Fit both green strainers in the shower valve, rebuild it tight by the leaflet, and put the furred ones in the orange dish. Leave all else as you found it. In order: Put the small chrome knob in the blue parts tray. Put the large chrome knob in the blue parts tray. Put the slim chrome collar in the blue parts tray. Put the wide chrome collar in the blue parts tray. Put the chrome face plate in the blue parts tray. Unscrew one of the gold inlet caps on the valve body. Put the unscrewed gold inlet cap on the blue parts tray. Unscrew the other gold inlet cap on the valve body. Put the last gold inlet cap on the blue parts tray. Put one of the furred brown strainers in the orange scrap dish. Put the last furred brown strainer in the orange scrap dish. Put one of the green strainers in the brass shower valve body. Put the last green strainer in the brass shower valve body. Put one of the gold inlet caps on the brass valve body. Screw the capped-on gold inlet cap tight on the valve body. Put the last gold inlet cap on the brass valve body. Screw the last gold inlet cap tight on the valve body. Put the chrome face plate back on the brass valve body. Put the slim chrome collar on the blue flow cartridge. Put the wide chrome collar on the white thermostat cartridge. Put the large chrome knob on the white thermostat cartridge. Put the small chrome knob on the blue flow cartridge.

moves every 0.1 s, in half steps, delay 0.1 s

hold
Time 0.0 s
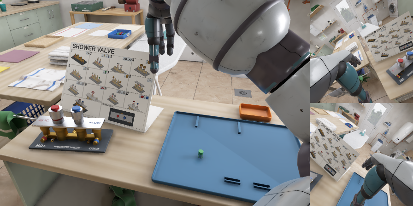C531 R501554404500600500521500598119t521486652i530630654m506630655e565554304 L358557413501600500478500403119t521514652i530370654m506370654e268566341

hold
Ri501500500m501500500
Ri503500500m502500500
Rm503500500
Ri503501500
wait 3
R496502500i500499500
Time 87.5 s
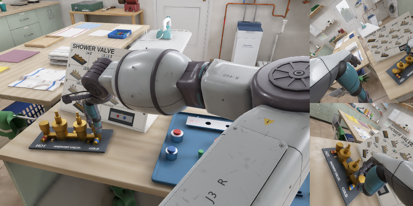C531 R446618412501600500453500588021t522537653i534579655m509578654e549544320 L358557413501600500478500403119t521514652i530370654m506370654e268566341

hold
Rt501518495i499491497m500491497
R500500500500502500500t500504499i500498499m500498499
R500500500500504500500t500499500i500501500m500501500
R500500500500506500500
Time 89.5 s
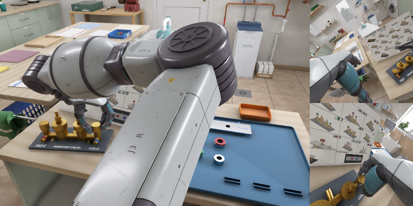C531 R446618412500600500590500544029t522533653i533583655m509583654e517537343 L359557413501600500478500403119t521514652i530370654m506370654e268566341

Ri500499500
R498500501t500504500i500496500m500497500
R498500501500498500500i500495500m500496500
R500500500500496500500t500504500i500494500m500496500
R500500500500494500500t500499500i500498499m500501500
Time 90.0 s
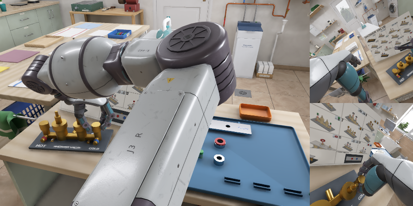C531 R446618412500600500589500545025t522534653i534580655m509580654e517537343 L358557413501600500478500403119t521514652i530370654m506370654e268566341

R500500500500484500500t501511497i499494498m500496498
R500500500500472500500t502522493i498489496m499491496e521490484
R502500499500450500500t503529490i498486495m499487495
R502498499500424500500e567498457
R502498499499406503500i498486496
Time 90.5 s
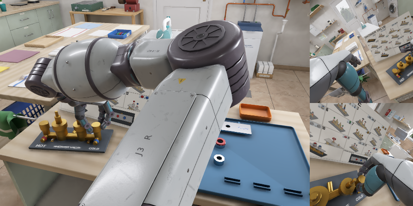C531 R446618412501600499561500579021t522537652i534579654m508578653e525536338 L358557413501600500478500403119t521514652i530370654m506370654e268566341

R503498501499402503500e591522442
R503500501501402502500e585524441
R502500499501404502500t502527491m500489496
R503500501499410503500e565524449
R503500501499418503500e545512459
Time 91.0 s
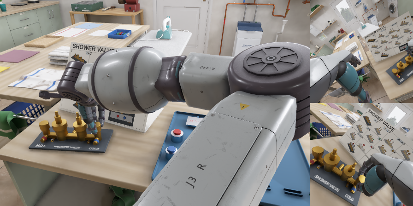C531 R446618412502600500488501599021t522537653i534579655m509578654e545541324 L358557413501600500478500403119t521514652i530370654m506370654e268566341

R501500502500426504500
R501500502500450504500
hold
R501500502
hold
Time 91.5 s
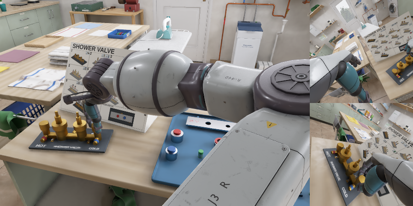C531 R446618412500600501453500588021t522537653i534578655m509578654e550544320 L358557413501600500478500403119t521514652i530370654m506370654e268566341

Rt502523493i498488496m499491496
Rt501510498i499495499m500496499
Rt500499500i500501500m501500500
R501500502499504498500m500501500
R500500500499506498500i500501500m500501500
R500500500500512500500t500500499i500501500m500501500
R500500500500522500500t500499500i500502500m500502500
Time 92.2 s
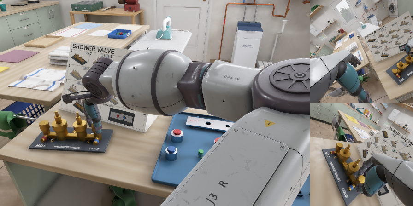C531 R446618412500600500458500591026t522534653i534580655m509580654e549544321 L358557413501600500478500403119t521514652i530370654m506370654e268566341

R499500498500546500500t500499500
R497500499500568500500t500499500
R497500499500584500500
R497500499499594498500t500501500e433470550
R498500501501600497500t500501500i500501500
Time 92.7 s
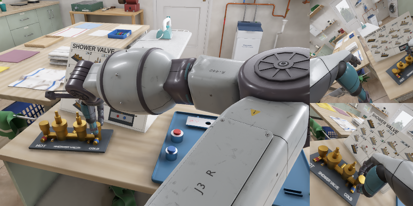C531 R446618412499600499509501600029t522533653i534582655m509582654e540539328 L358557413501600500478500403119t521514652i530370654m506370654e268566341

R498498501501602497500m500501500e405472563
R497500499501602497500
R498498501500602496500e400484559
R497502499498584497500
R497498499500546496500
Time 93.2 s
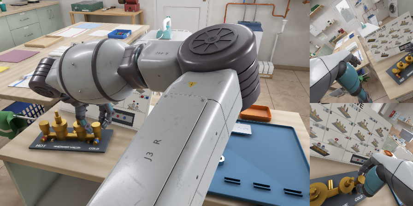C531 R446618412499600501587501549029t522533653i534583655m509583654e519536341 L358557413501600500478500403119t521514652i530370654m506370654e268566341

R500500500
Rt500499500
hold
Rt500502501i500496500m500498501
R500502500497498499500t500504501i500494500m500496501
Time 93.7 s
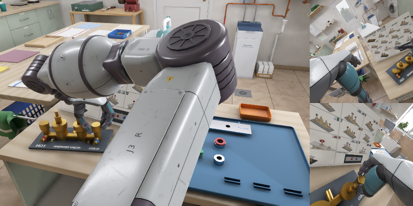C531 R446618412500600501590500544030t521533653i534583655m509583654e516536343 L359557413501600500478500403119t521514652i530370654m506370654e268566341

R500502500498496501500t500504500i500494500m500495500
R500500500500494500500t500501500i500499500m500494500
R500500500500488500500t500506499i499496499m500497499
R499500498500476500500t501517496i498491497m500493497
R499502498500454500500t502524493i498488496m499491495e537494476
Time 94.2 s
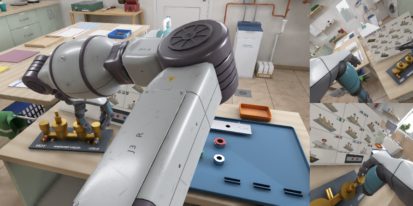C531 R446618412500600500587500550024t522535654i534579655m509578655e519536341 L358557413501600500478500403119t521514652i530370654m506370654e268566341

R500500500500428500500t502523493i498487496m499490496
R502500499501410502500t502525492i498486496m499489495e581506448
R502500499499402503500t503528490i498485495m500487494
R502500499499402503500t503529490i498484495e590528440
R503502501499404503500
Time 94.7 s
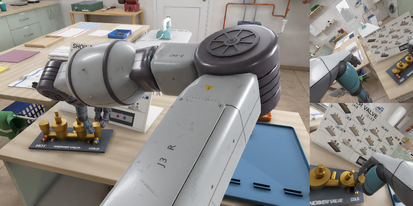C531 R446618412501600499532500595021t521537653i534578655m509578654e537538330 L358557413501600500478500403119t521514652i530370654m506370654e268566341

R503500501499408503500e568530450
R503500501500416504500e549514457
R501502502500424504500
R501500502500446504500
R501500502499474503500
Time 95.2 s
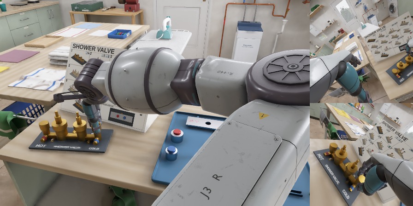C531 R446618412501600500458500591021t521537653i535578655m509578654e549544321 L358557413501600500478500403119t521514652i530370654m506370654e268566341

Re503502498
hold
Rt503528490i497485495m499488495
Rt501514496i498493498m499494498
R500500500500502500500t500499500i500500501m500499500
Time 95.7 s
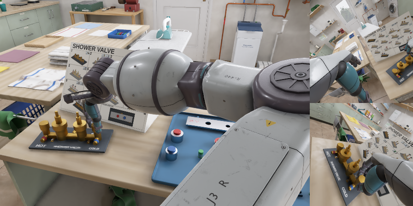C531 R446618412500600500453500588021t521537653i535578655m509578654e549544320 L358557413501600500478500403119t521514652i530370654m506370654e268566341

R500500500500504500500i500501500m500501500
R500500500500504500500
R500502500500510500500t500500499i500501499m500501499
R500500500500520500500t500499500i500502500m500501500
R500500500500540500500t501497500i500504500m500504500
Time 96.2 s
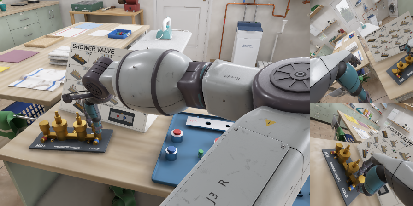C531 R446618412500600500458500591026t521534653i535580655m509580654e549543321 L358557413501600500478500403119t521514652i530370654m506370654e268566341

R499500498500564500500t501497500i500504500
R497500499499582498500i500502500m500502500
R497500499501594497500t499500500i499501500
R498500501501600497500t500501500i499500500e421466555
R498500501501602497500i499499500
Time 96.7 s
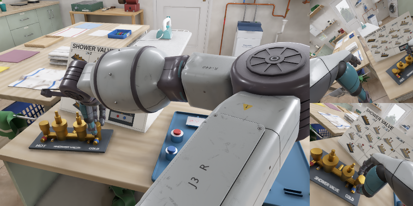C531 R446618412498600499532501595032t521532653i534584655m509584654e537538330 L358557413501600500478500403119t521514652i530370654m506370654e268566341

R496498500500602496500t500501500e402476563
R497500499500602496500e401486561
R497500499500590496500
R499502498498552497500
R500500500498518497500
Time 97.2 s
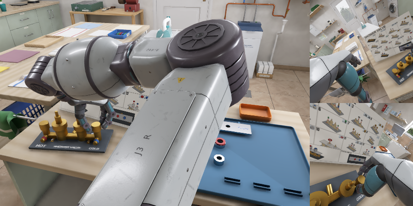C531 R446618412499600501589501546031t521532653i534583655m509584654e518536342 L358557413501600500478500403119t521514652i530370654m506370654e268566341

hold
hold
Rt500502500i500496500m500498500
R498502501500498500500t500505500i500494500m500495500
R500500500500496500500i500494500m500495500
